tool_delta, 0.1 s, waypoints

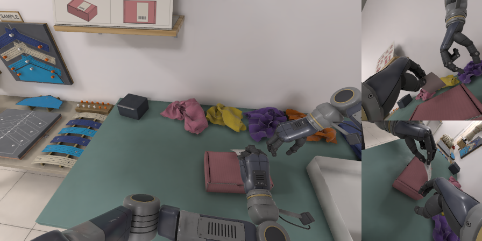R 353 502 391, 1 100 0, -100 0 6, 36, tips 15 21 125, 24 72 125, 6 72 125, -10 40 66, -21 39 59. L 220 466 350, 4 50 86, -2 87 -50, 0, tips 15 -42 123, 23 -54 125, 7 -53 125, -10 -43 56, -22 -42 50. Base. Head 8 42. Camera 1422, 0 67 74, 100 0 0

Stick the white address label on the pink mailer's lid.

R500503501t500500499i500500500m500500500r500500499l500500500 L499508510500500500500t501490496i499505498m499505497r500500500l500500500 B500500500 E500500
